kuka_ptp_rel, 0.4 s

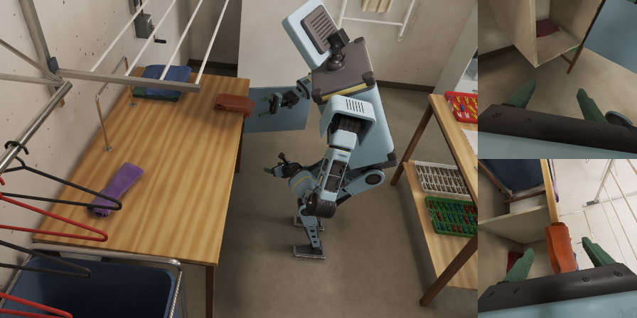R joints 2 59 -19 113 27 28 -79, 404 -272 770, 78 63 0, 0 0 100, 92. L joints 38 40 -77 114 -27 -31 54, 306 30 615, 53 -64 -56, -77 -64 -1, 80. Torso joints 372. Base. Camera 400 1460 1994, 5 -73 -69, -99 -12 6

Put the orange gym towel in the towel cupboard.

R: PTP_REL {A1 3.15, A2 -9.74, A3 2.48, A4 -0.36, A5 1.13, A6 -8.53, A7 -4.18}
R: GRIP(100.3)
L: PTP_REL {A1 0.05, A2 -0.02, A3 -0.02, A4 -0.04, A5 0.07, A6 0.00, A7 -0.01}
